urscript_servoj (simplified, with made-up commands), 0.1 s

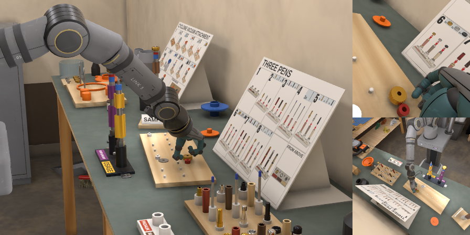R joints 11 66 25 75 12 11 -30, 626 132 807, -7 24 -97, 96 28 0, 19, tips 14 17 90, 14 62 91, 6 37 62. Torso joints 577. Base. Camera 163 -1246 1339, 29 92 -28, 95 -30 -1
servoj([0.1968, 1.1443, 0.4361, 1.3033, 0.2121, 0.1942, -0.5165])
rq_move(193)
set_thumb([0.014, 0.017, 0.090])
set_index([0.014, 0.062, 0.091])
set_middle([0.006, 0.037, 0.062])
set_torso([0.577])
set_base([0.000, 0.000, 0.0000])

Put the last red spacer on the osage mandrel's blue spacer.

servoj([0.1832, 1.1920, 0.4360, 1.2653, 0.2077, 0.1806, -0.5222])
